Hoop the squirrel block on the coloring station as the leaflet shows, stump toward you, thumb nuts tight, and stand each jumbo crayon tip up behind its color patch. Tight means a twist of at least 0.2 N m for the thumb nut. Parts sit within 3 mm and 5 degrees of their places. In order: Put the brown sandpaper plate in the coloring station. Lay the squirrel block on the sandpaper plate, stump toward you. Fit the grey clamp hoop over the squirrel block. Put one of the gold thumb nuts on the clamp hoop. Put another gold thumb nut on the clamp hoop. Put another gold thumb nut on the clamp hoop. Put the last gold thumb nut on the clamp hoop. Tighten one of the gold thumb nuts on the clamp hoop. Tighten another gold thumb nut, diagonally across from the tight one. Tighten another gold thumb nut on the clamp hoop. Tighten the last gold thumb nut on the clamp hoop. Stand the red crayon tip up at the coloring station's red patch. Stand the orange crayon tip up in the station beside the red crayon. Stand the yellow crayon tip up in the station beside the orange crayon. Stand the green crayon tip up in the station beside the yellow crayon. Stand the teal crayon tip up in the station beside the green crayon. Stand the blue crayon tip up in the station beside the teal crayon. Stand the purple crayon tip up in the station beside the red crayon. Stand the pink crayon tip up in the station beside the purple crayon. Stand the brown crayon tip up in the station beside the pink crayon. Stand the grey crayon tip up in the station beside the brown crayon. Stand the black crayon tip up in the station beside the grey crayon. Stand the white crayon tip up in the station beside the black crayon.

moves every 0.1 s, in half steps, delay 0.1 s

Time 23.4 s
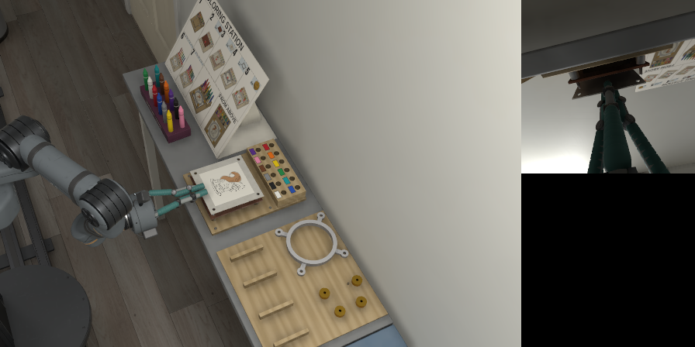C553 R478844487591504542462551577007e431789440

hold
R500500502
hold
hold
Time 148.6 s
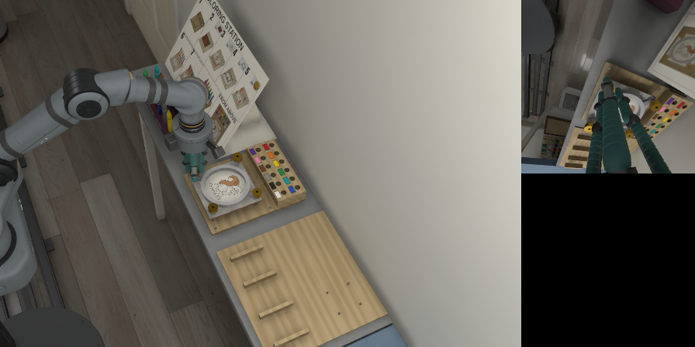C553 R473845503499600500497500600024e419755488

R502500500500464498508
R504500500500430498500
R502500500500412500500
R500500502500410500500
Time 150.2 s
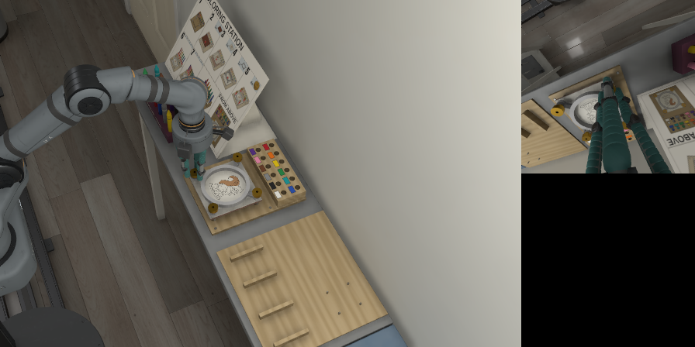C553 R473845503499600500430499571025e420752487

hold
hold
R504500504500526498500e492508502
R504500504500546498500
R504500504500536498500
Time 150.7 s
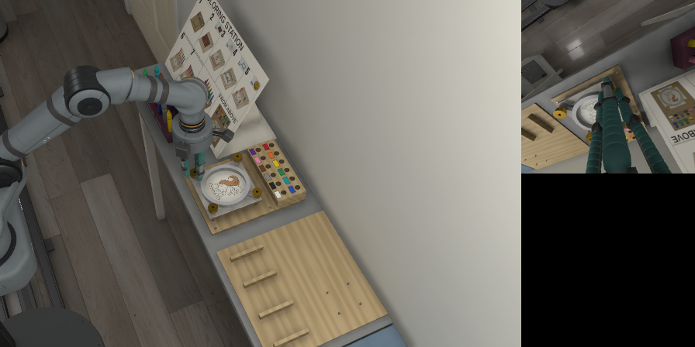C553 R473845503499600500438500578025e420753488

hold
hold
hold
R500500500500500500500
hold
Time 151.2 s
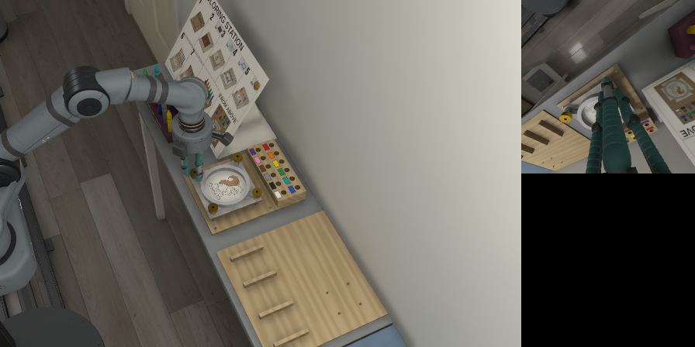C553 R473845503499600500446500584025e420753488

hold
hold
R502500500500502500511
hold
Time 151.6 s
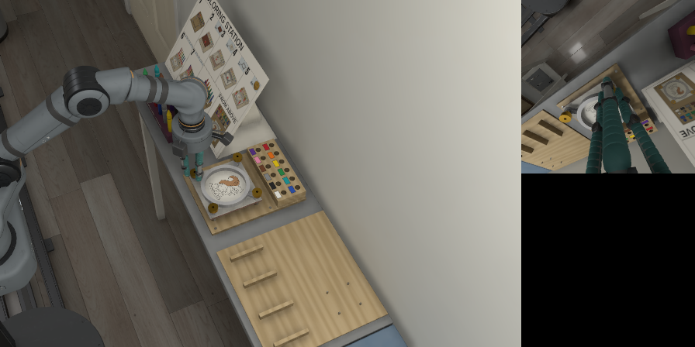C553 R473845503499600500445500584025e419753488

hold
hold
hold
R500488502
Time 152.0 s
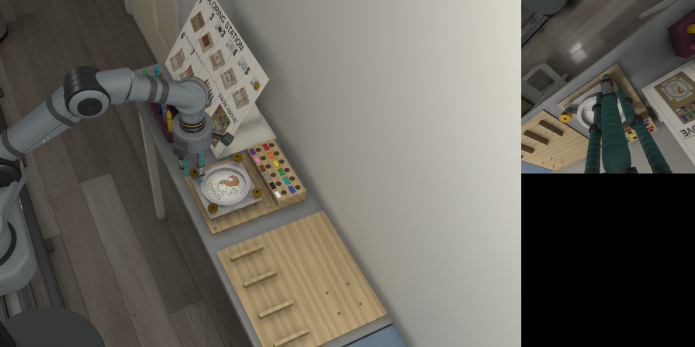C553 R473845503499600500446500584036e420753488

R504472502500496498500
R508470504502480498500
R508482504502462500500
R512494506500440500500
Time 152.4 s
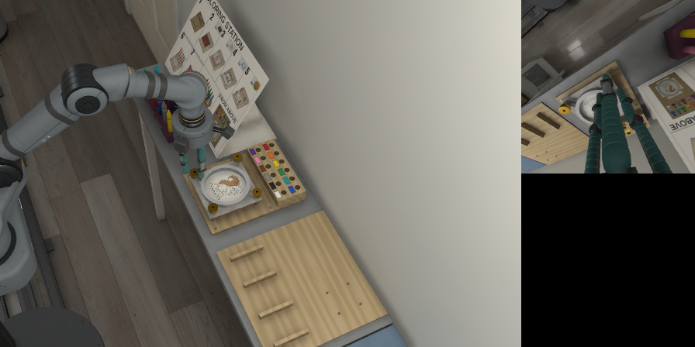C553 R474840504500600500434500575036e420751487

R516500507500418500500
R518500509500404500500
R520500507500396498500
R520500507502394498500
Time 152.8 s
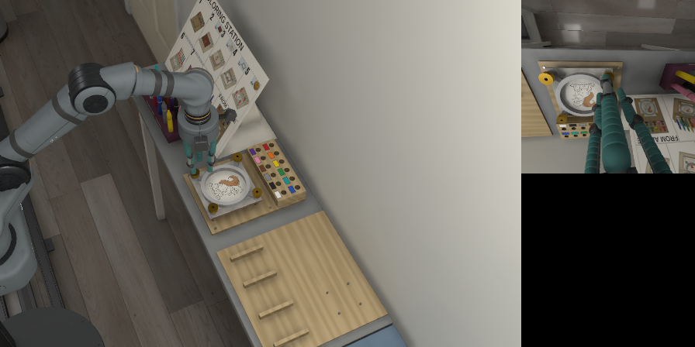C553 R478840505500600500403500526036e423751488

R518500509502394498500
R520500509500394498500
R520500509500394498500
R520500509500394500500
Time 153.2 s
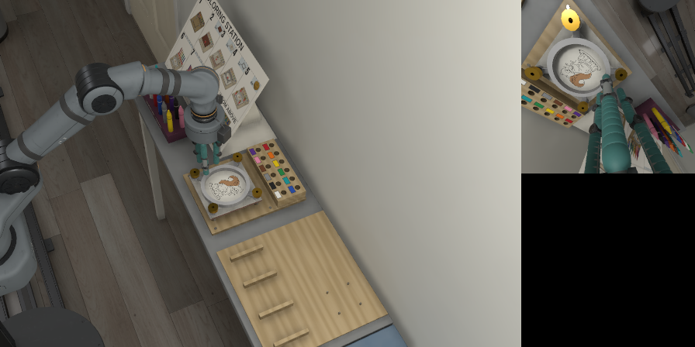C553 R482840507501600500414501448036e427750487

R518500509500394500500
R520500509502394498500e516508497
R520500509502394498500
R518498509500394498500
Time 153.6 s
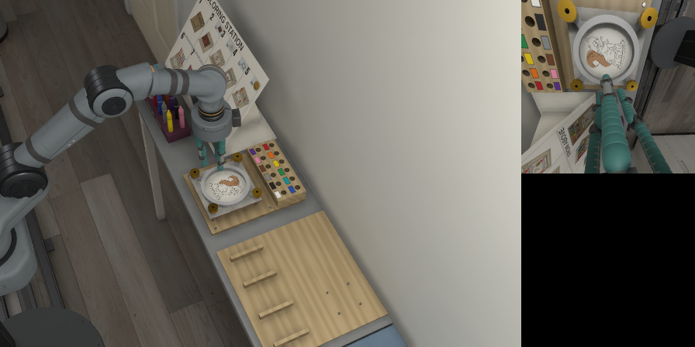C553 R487840509501600501488502401036e432752487

R520498509500394498500
R520500507500394498500
R520502507500396496500
R520500509500394496500
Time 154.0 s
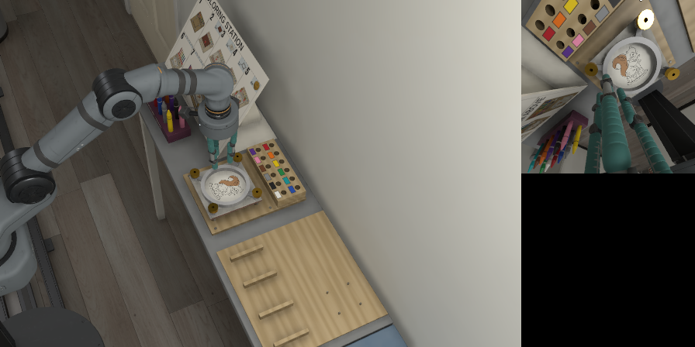C553 R490840511502600502555500416036e436753486

R520500509498394498500
R520500509498394498500
R520500509500394496500
R518500509500394496500
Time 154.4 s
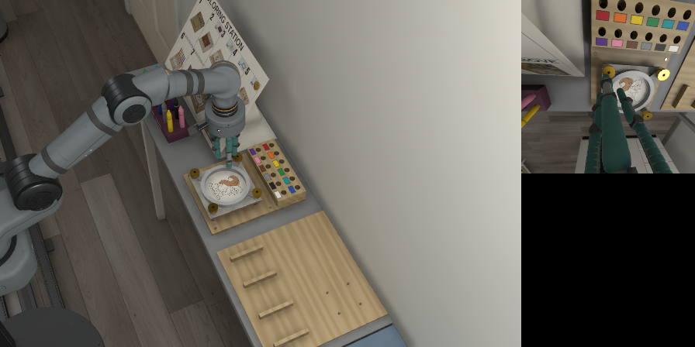C553 R495840513502600502598498481036e441756485

R518500509498394496500
R520500509498394496500
R520500509498394496500
R518500509498402496500
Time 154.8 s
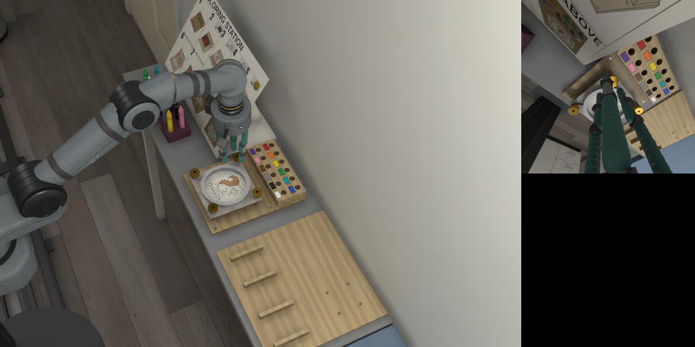C553 R499840515503600503582496557036e445760484

R516500509498410498500
R514500505498430498500
R510502504500454498500
R504500502500476498500
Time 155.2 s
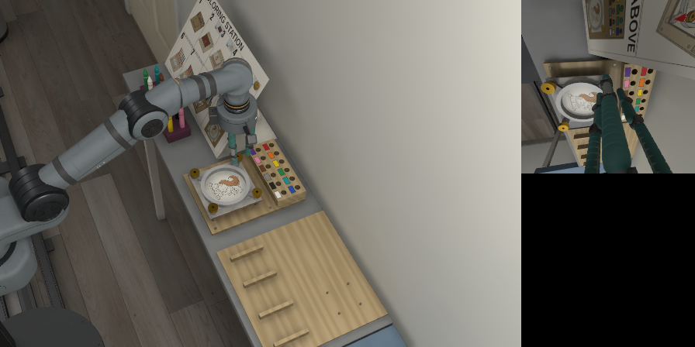C553 R502840516503600503535496593036e449767484

hold
hold
hold
hold
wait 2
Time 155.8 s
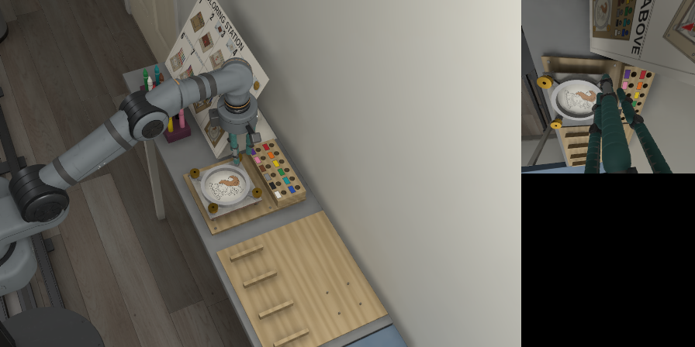C553 R503840516504600503529496596036e449767484

R498508502500500502500
R494518502
R496522502500500502500
R498516502500500500464
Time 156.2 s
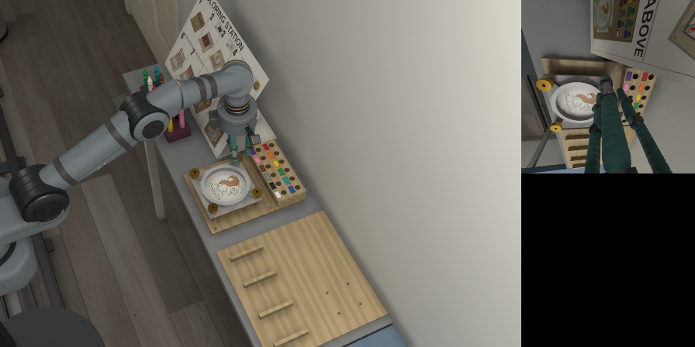C553 R502842517503600503529496596036e449768484

R500510500
hold
hold
hold
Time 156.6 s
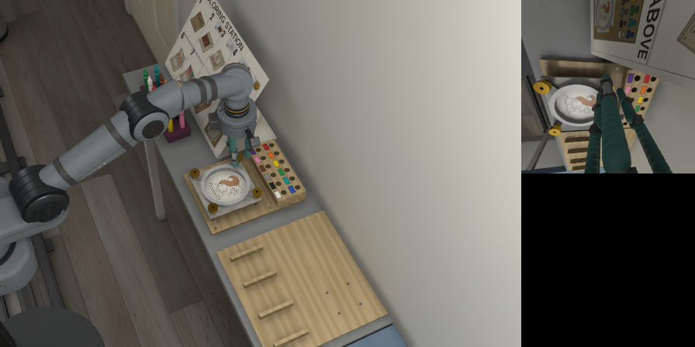C553 R502844517503600503529496596034e449768484

hold
hold
R504498504502498500500
R504498504502506500500
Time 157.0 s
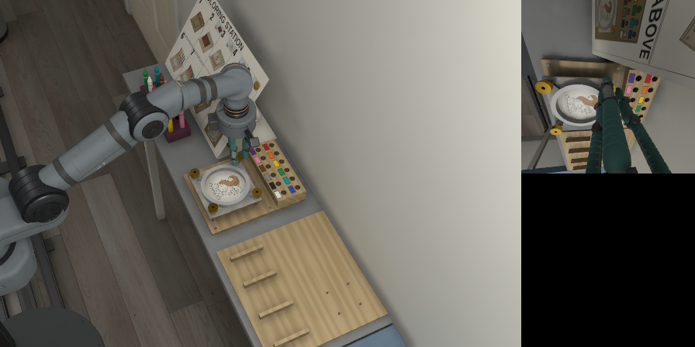C553 R501844516502600503529496596025e449768484

R504498504502548500500
R504500504502594502500
R504498504504614504500
R506498504504618504500
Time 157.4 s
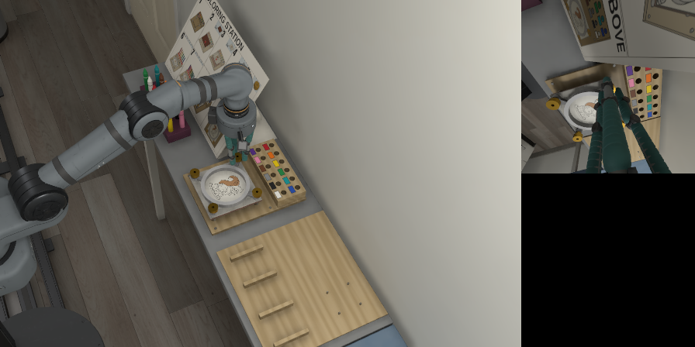C553 R501844516502600503569497573025e449768485

R506498504504618502500
R506498504504618502500e490500510
R506498502504620502500
R506498502504618502500
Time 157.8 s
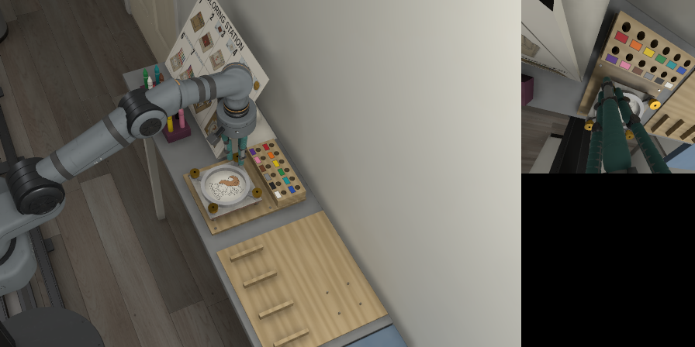C553 R501844516502600503600498493025e448768487

R506498502506618502500
R506498502506618502500
R504500502504618504500e496522506
R504500502504618504500
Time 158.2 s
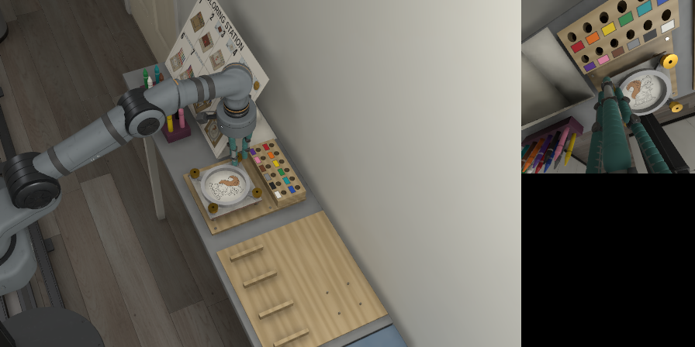C553 R501844517502600503558501419025e447770489

R504500502504618502500
R504500502504614502500
R504500502504586502500
R504500502502554502500
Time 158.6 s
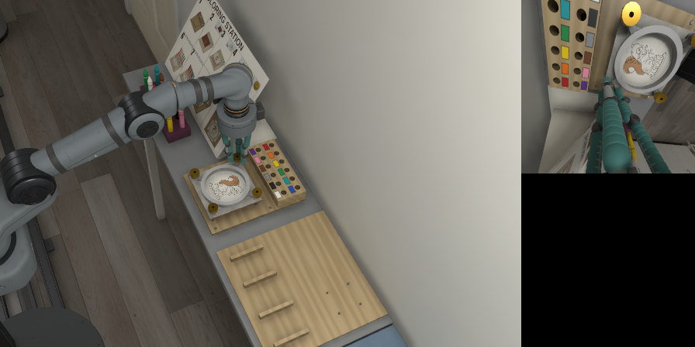C553 R502844517502600503473504404025e446775490

R504500502502542502500
R504500502502540500500e498512502
R502500502502540500500
R502500502502544500500
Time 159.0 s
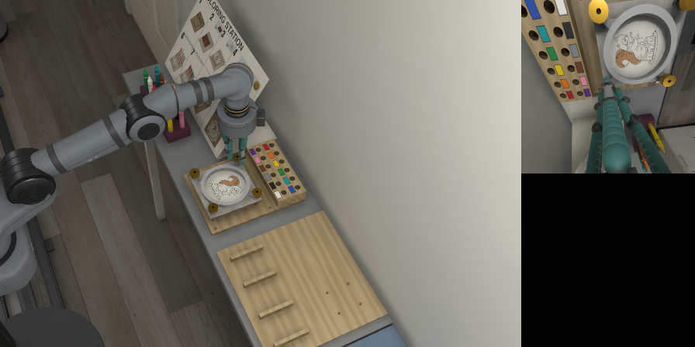C553 R502844516502600503445504417024e446777491

R502500502504570502500
R502500502504600504500
R502500502504616504500
R502500502504618504500
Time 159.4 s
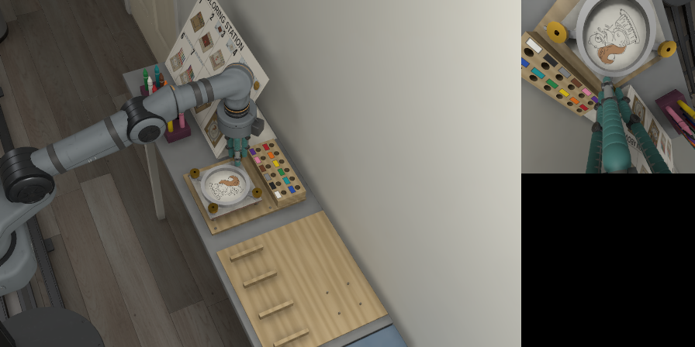C553 R502844516502600503409503459024e447779491

R502500502504618504500e502504498
R502500502504618504500
R502500502504616504500e500498498
R502500504504618502500
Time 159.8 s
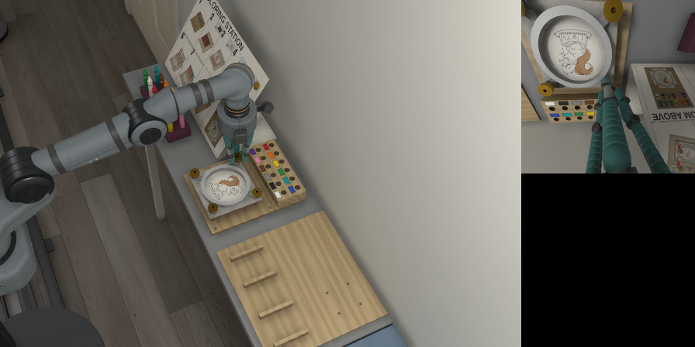C553 R502844516502600503416500554025e447781491

R502500504504618502500e500498502
R502500504504608504500
R502500504504566502500
R504498504504524500500
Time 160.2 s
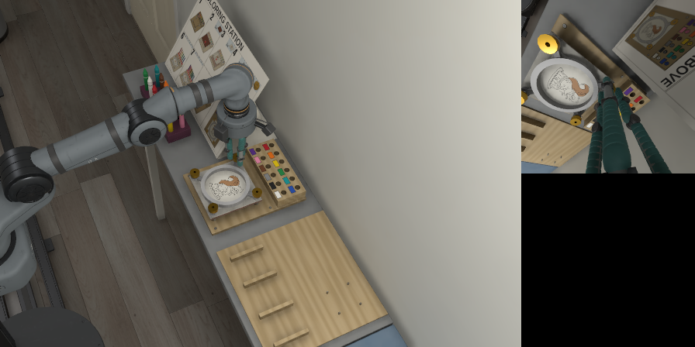C553 R502844516502600503473498596025e447782491

hold
hold
R500500500500500500500
hold
hold
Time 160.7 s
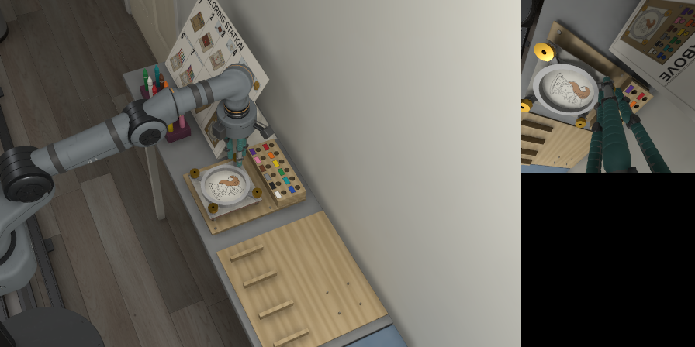C553 R502844516502600503476498597024e447782491

hold
R502500502500448498510
R502498504500398496508
R502498504498380496500
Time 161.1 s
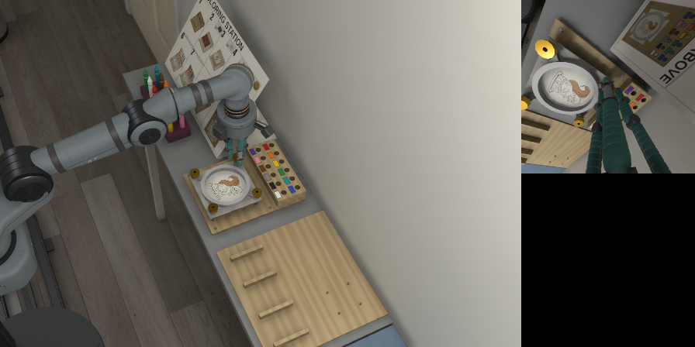C553 R502844516502600503462498592026e446781491

R502500500498382496500
R502500500498382496500e498478494
R500500500498382494500
R500498502498382496500
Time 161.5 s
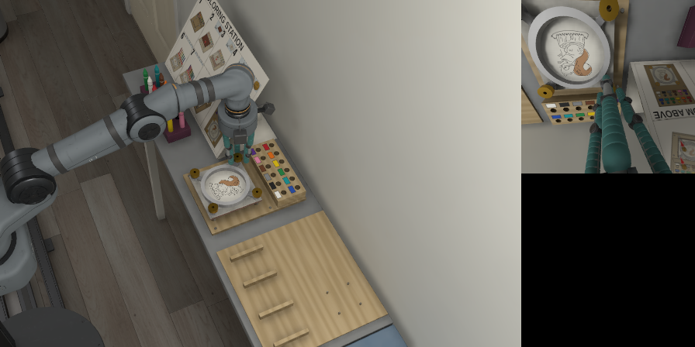C553 R502844517502600503404501528033e447776490

R500498500498382496500
R502500498498382496500e500484494
R500500500498382496500
R498500502498382496500
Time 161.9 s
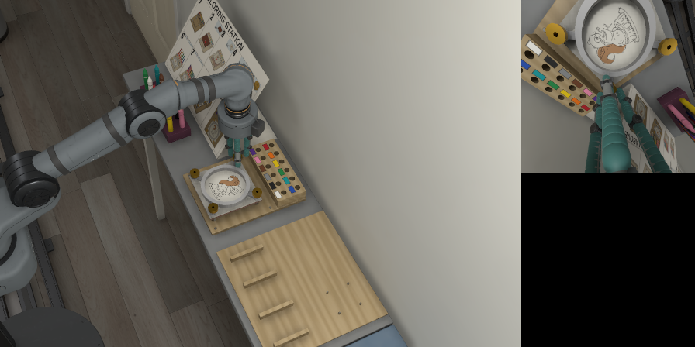C553 R502844516502600503418504443033e447771489

R500500500498382496500
R502500498498382496500
R500500500498382496500
R500500500498382496500
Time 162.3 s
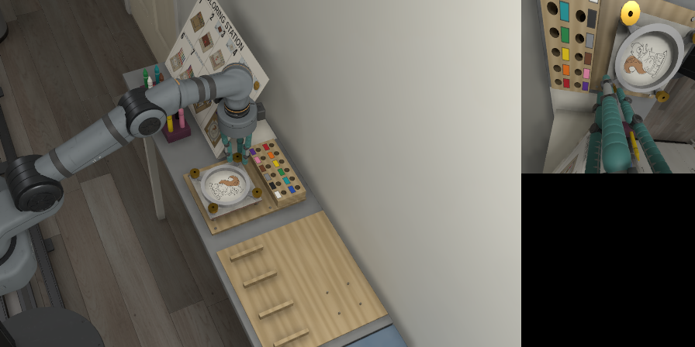C553 R502844517503600503494504400033e448768487

R500500500498380496500
R500498500498382496500
R500500500498382496500
R500500500496382496500
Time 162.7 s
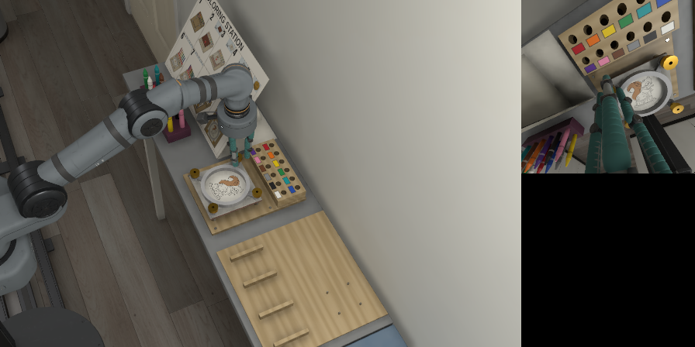C553 R502844517503600504581500441033e449767485

R500500500496382496500
R500500500498382496500
R500500498498382496500
R500500498496382496500
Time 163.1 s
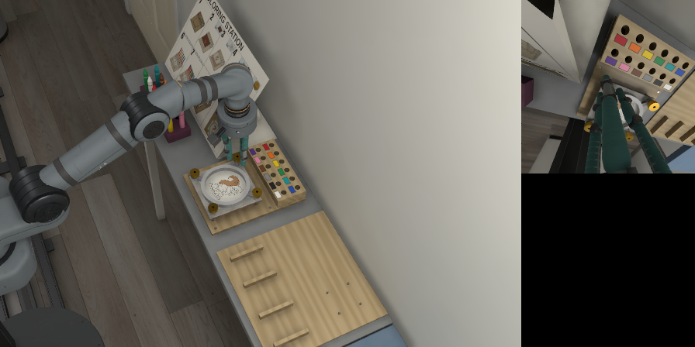C553 R502844517503600504599497516033e449768484

R500500500496396496467
R498502502500480500500
R500500500502570504500
R500500500504612504500
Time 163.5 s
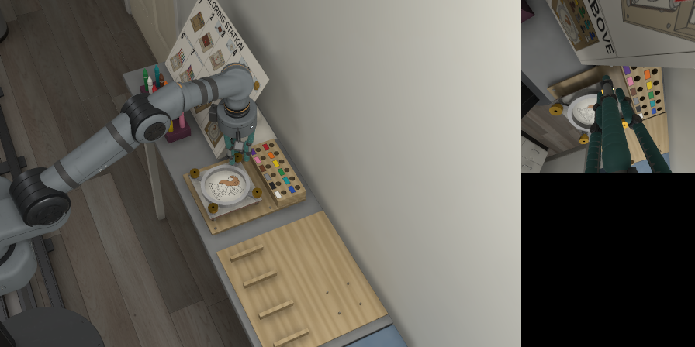C553 R502844516502600504579496562027e450769483

R502500504502622504500
R502500504502622504500
R504500504504620504500
R504500504504620502500
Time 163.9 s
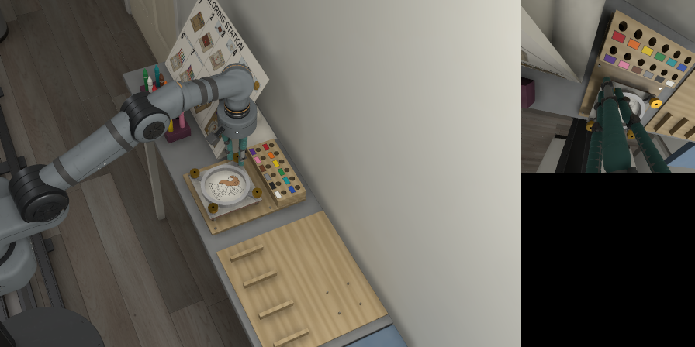C553 R502844516502600503599499489025e449768485

R504500504504620502500
R504500504504622504500
R504500504504622504500
R504500504504620502500
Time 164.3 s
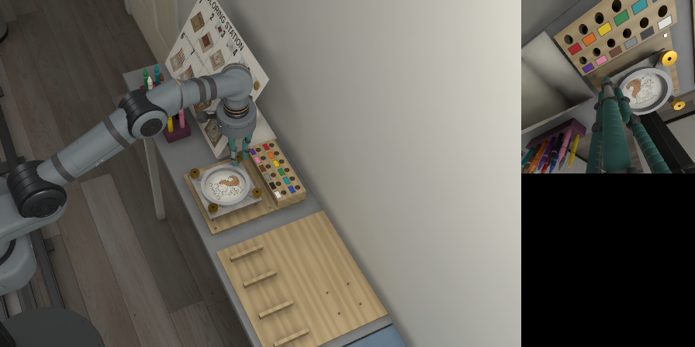C553 R501844516502600503543502410024e448768486

R504498504504620502500
R504498504504620504500
R506498504506620504500
R506500504506622502500e492510508
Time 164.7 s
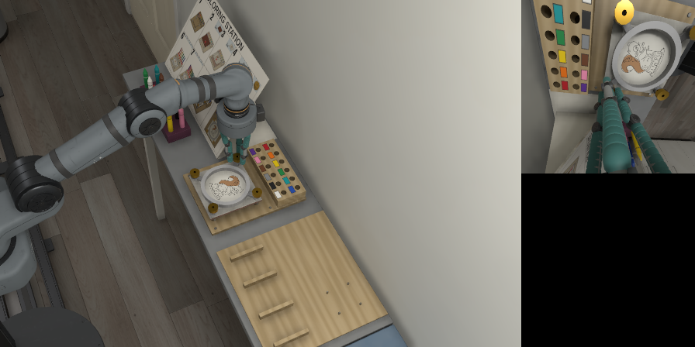C553 R501844516502600503468503405024e448769488

R504500504504620502500
R504498502504620502500
R504498502504620502500
R504500502504622504500e500528506
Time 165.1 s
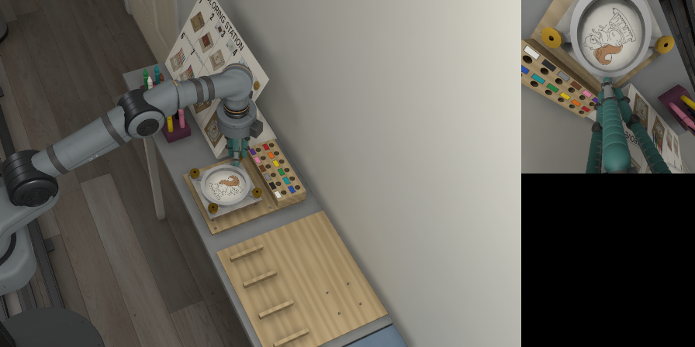C553 R501844516502600503406503466024e446771489

R504500502504622504500
R504500502504620504500
R504500502504620504500
R504500502504620504500
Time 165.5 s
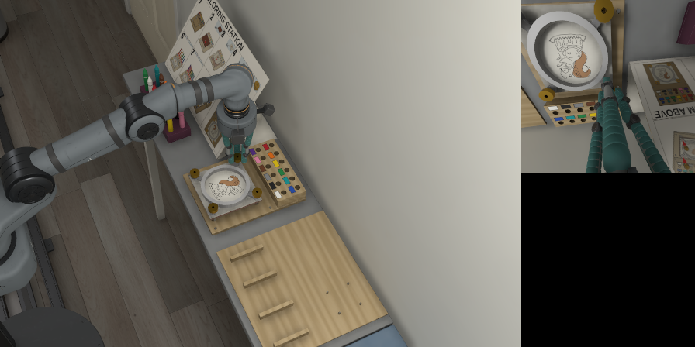C553 R501845517502600503421500562024e446778491

R504500502504612502500
R504498502502572502500e500520500
hold
hold
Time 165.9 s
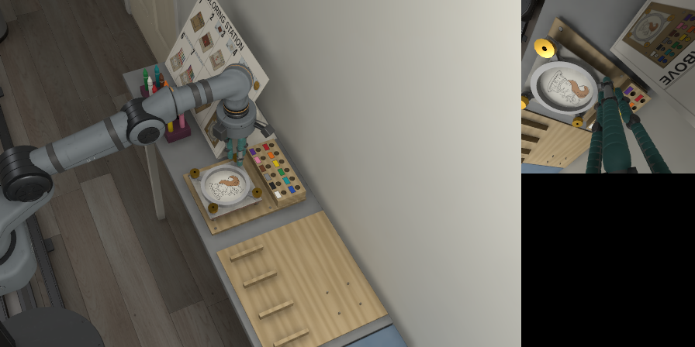C553 R502845516502600503474498597024e447782491

hold
R500500500500500500500
hold
hold
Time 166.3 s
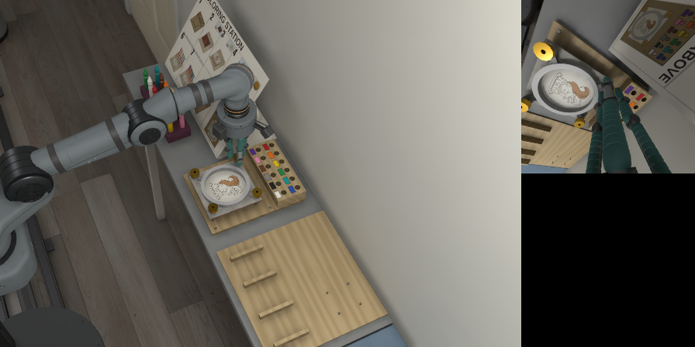C553 R502845516502600503474498597024e447781491

hold
R502500500500452498510
R502500502500402496508
R504498502498382496500
R502498500498380496500
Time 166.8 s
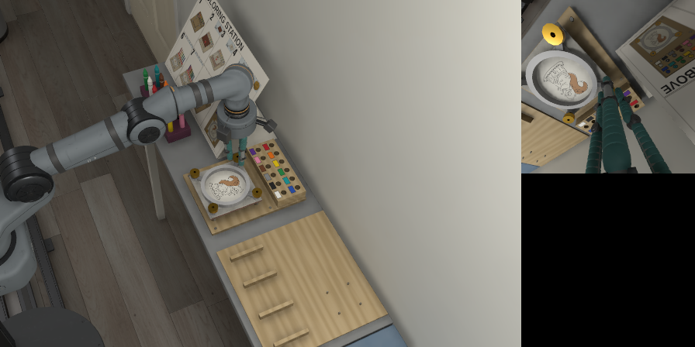C553 R502845517502600504434499575032e447778491

R502500498498382494500e494480498
R500500500498382494500
R498498504498382496500
R500500500498382496500
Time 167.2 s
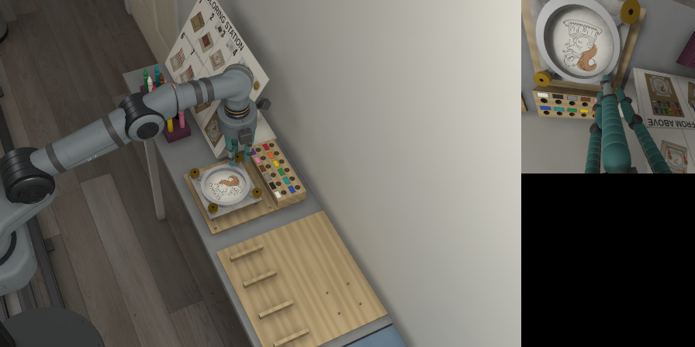C553 R502844517503600504400503506033e446774490

R502500498498382496500
R500498500498380496500
R500500500498382496500
R502500500498382496500
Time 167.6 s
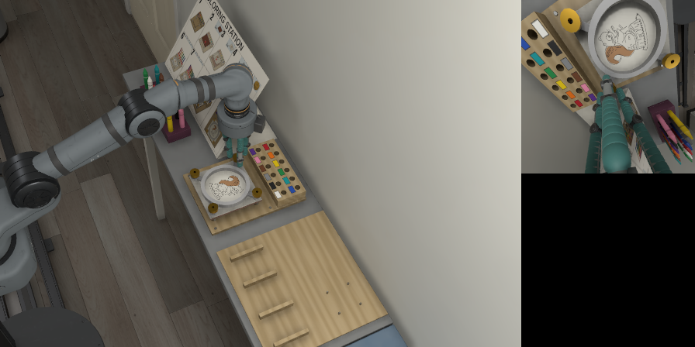C553 R502844517502600503442504419033e447769488

R500500500498382496500
R500500500498382496500
R500500500498382496500
R500500500498382496500
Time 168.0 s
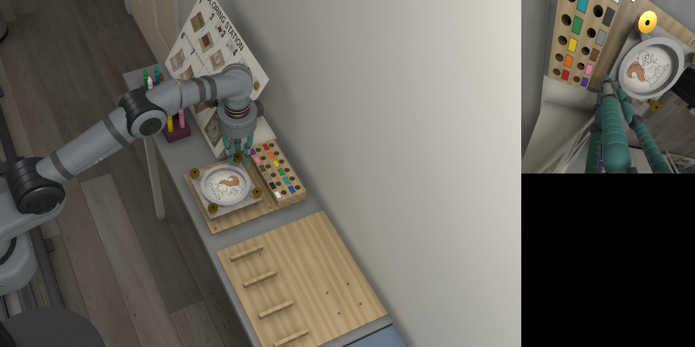C553 R502844517503600504516503401033e448768486

R500500500498380496500
R500500500498380496500
R500500500498382496500
R500500500498382496500
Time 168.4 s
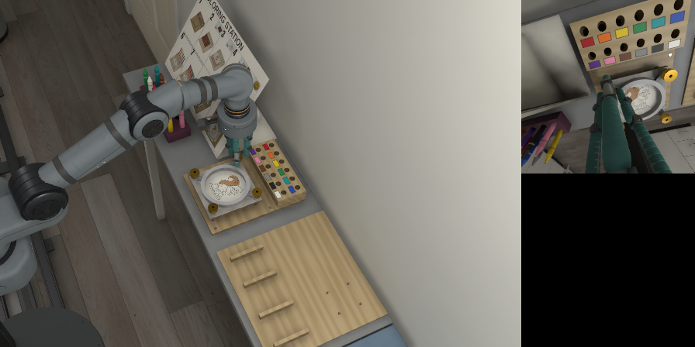C553 R502845517503600504592499461033e449768484

R500500500496382496500
R500500498496380496500
R500500500498382496500
R500500498498400496467
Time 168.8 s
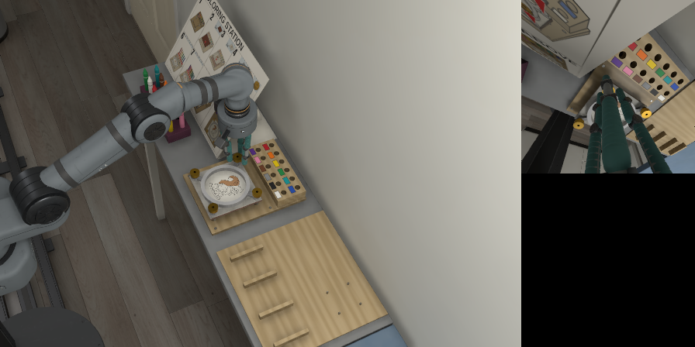C553 R502844517502600504593496538033e450769484

R500500500500480500500
R500500500502570502500
R500500502502612504500
R502500504502620504500
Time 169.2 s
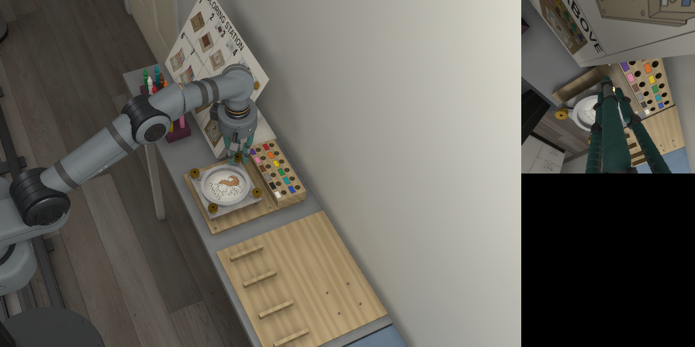C553 R502844516502600504590496543025e450768484

R504500504504620504500
R504500504504620502500
R504500504504622504500
R504500504504622504500
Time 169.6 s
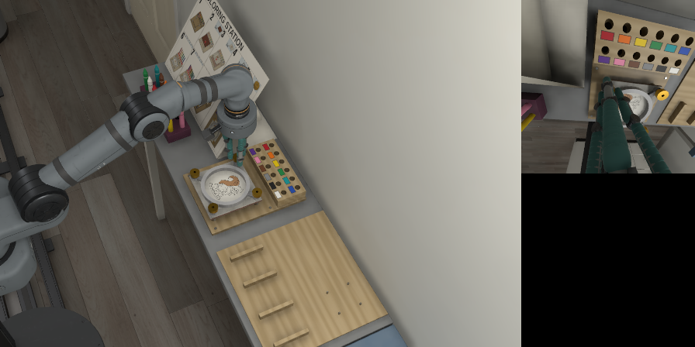C553 R502844516502600503595499467025e449768485

R504500504504620504500
R504500504504620502500
R504500504504622502500
R504500504504622504500
